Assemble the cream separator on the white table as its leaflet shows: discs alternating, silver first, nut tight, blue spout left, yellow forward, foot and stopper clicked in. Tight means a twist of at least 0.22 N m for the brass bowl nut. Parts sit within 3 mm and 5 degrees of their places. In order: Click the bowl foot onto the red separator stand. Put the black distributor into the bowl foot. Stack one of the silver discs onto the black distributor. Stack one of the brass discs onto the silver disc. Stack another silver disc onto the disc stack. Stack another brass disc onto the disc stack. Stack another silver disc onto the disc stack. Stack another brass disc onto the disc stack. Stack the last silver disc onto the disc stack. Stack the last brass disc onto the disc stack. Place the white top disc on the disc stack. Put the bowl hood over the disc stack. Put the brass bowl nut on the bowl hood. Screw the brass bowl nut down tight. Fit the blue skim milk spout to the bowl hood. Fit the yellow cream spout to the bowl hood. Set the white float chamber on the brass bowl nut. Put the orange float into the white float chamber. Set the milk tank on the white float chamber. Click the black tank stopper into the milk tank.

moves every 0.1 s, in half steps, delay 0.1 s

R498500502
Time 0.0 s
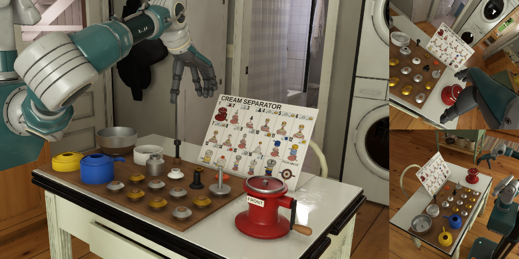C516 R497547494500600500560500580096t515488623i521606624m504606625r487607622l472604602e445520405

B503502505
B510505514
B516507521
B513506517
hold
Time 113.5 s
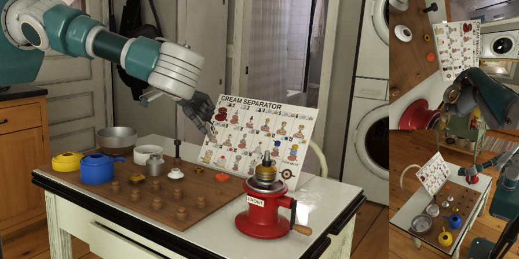C516 R512579536560574470536509593035t515511625i515579625m507543568r490541560l478541555e490524448

R524496465488498468500
R526498465488498468500
R526498465490500467500
R527500462490500467500
R528500464490498467500
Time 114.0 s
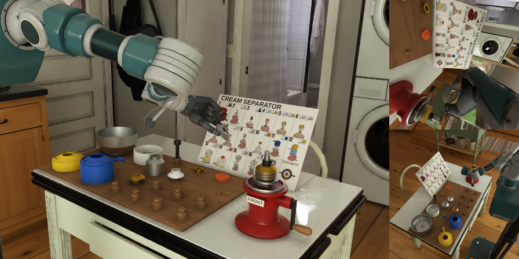C516 R521578526579549464538507592035t515511625i515579625m507543568r490541560l478541555e489523445

R528502464488498468500
R528504464488500468500
R530504464490500467500
R530504464490498467500
R530506464490498467500
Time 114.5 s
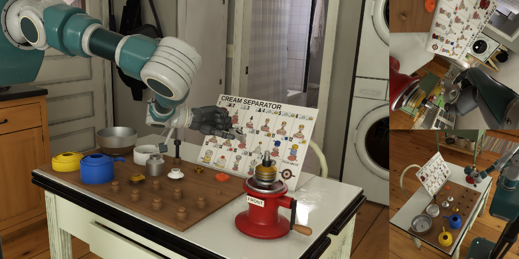C516 R530578516590519461539504592035t515511625i515579625m507543568r490541560l478541555e488523443

R530508466490498467500
R530508466488500468500
R532508465488500470500
R531510468491498473500
R529508468494498477500
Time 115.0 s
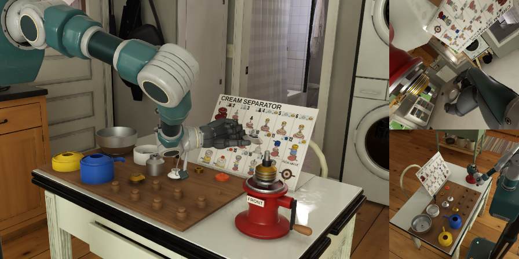C516 R540579507592488462539502592035t515511625i515579625m507543568r490541560l478541555e487526442

R529508468495500483500
R527508470496500491500
R520506478
R512502486
R505500493
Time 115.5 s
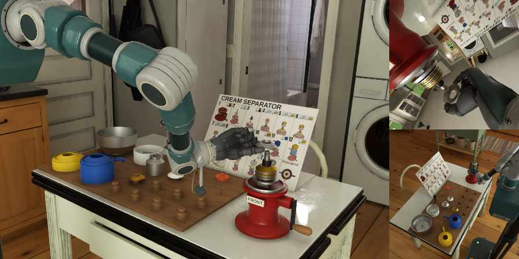C516 R547581500590477463538500592035t515511625i515579625m507543568r490541560l478541555e486527442

hold
hold
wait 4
R496496501
hold
hold
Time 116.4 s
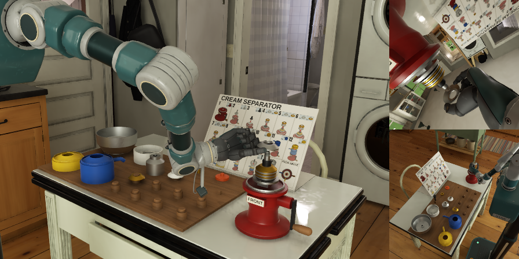C516 R548582499590478463538501592035t515511625i515579625m507543568r490541560l478541555e486527441

hold
R498502500499500496500
R498508502500500492500
R498520502501500494500
R498530502499500496500e499528518
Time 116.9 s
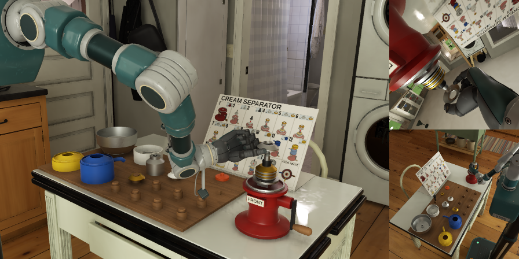C516 R548583500589475463538499592035t515511625i515579625m507543568r490541560l478541555e486529442

R498536500e497530517
R496538501
R496540499
R498534498
R498526498
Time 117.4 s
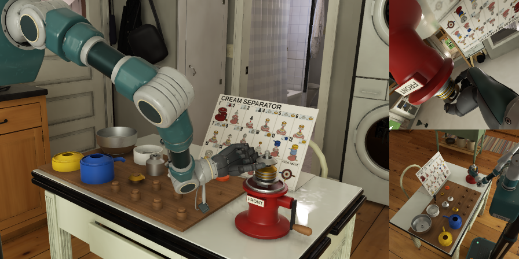C516 R548593500589473463538499592035t515511625i515579625m507543568r490541560l478541555e484537446

R496518499
hold
hold
R498498500
hold
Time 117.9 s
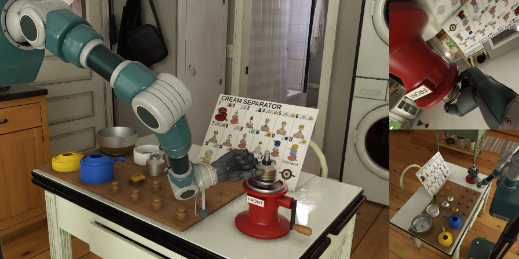C516 R548597500589473463538499592035t515512625i515580625m507543568r490541560l478541555e483541447

hold
hold
Rt500502500i500497500
Rt499500500i500499500
Rt500499500i500501500
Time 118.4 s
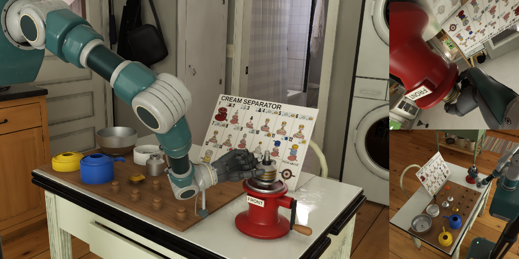C516 R548597500589473463538499592035t515511625i515580626m507543568r490541560l478541555e483541447

Rt500498500i500502500
Rt500498500i500503500
Rt500497500i500503500
Rt500492500i500509500m500500502r500500502l500500501
Rt500487500i500514500m500500504l501499503
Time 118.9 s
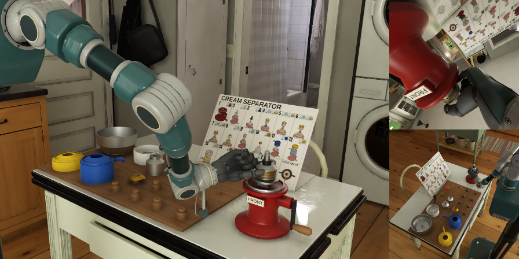C516 R548597500589473463538499592039t515509625i515583626m507543568r490541560l478541555e483541447

Rt500486500i500515500m500500505l501498503
Rt500491500r500500502l501499503
Rm500500502r500500502l500500502
Rr500500502
Rm500500501r500500502l500500501
hold
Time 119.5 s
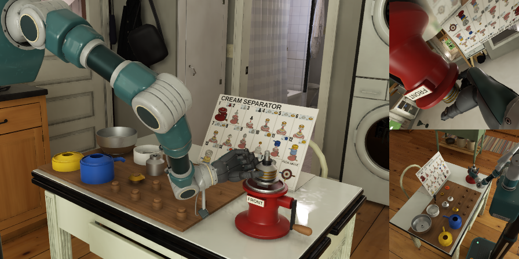C516 R548597500589473463538499592063t514493625i515600625m507543574r490541565l479539559e483541447

R483494505502500502500
R462488515505500505500
R446484525508500511500
R438482530514498520500
R435482533519498525500
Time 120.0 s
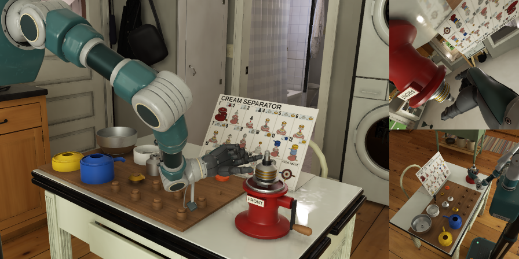C516 R541595503590479462538497592063t514493625i515600626m506543574r490541566l479539559e483539446

R435482535521500527500
R434486537521500527500
R434488539522500528500
R434488541522502528500
R432490541519502527500e502506510
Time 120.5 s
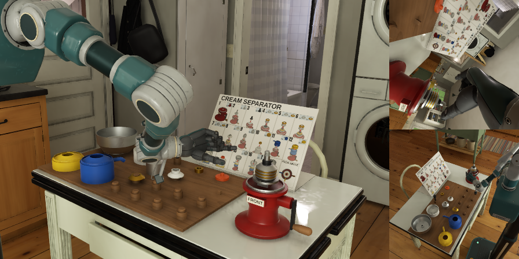C516 R522591514591514462539489591063t514493625i515600626m506543574r490541566l479539559e484537444

R433492543519502527500
R435494543522502528500
R435498543522504528500
R435500545520504529500
R438500546520504529500
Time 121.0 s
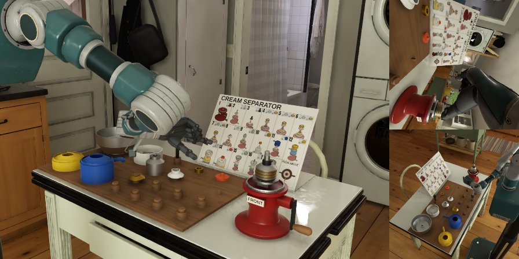C516 R506591524584542465545484588063t514493625i515600626m506543574r490541566l479539559e483542448

R438502546520504529500
R439506544520506529500e489536529
R439510544520506529500e487536529
R441512544520506529500e483536528
R443512543520506529500e481536528
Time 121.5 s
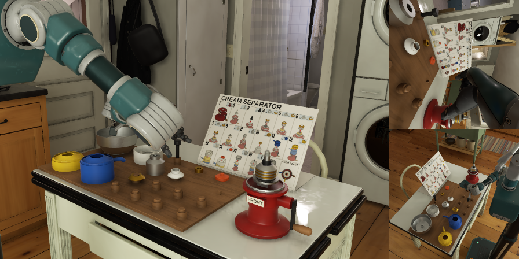C516 R489593537567569472554482582063t514493625i515600626m506543574r490541566l479539559e479553456

R445516543518506529500
R445520543518506529500
R447522543518508529500
R451524540518508529500
R454528537518508529500
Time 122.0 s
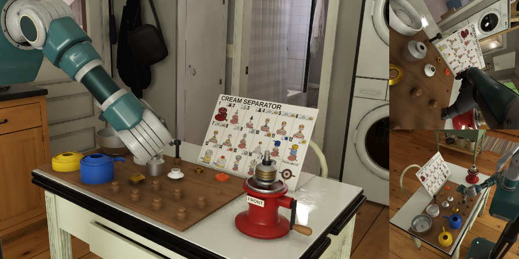C516 R472600551540590483564486575063t514493625i515600626m506543574r490541566l479539559e472564464

R454530535516508532500
R456534535516508532500e479518510
R459536532516508530500
R463538529513508528500
R466540527513506524500
